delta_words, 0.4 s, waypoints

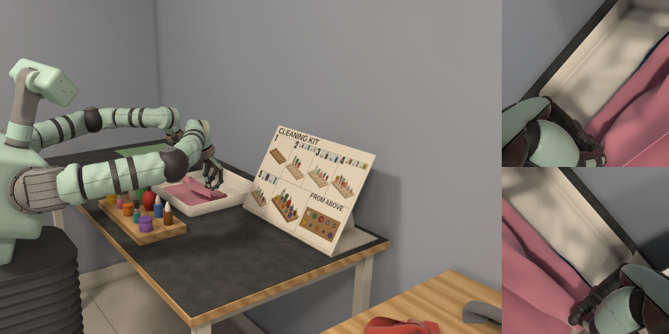R -139 587 1551, -23 96 -17, 78 29 55, 0, tips 9 42 100, 17 33 101, 4 52 103. L -246 584 1716, -23 96 -16, -79 -27 -55, 0, tips 15 -28 104, 17 -35 103, 6 -37 105. Base. Camera 1461, 0 32 95, 100 0 0

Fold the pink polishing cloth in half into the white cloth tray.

R left 18 down 28 near 14 tipnear 2 tipleft 3 open 1t506513494i499492494m500495498 L left 20 down 30 near 15 tipnear 3 tipleft 4 open 1t500482493i499508496m498506496 B500499500
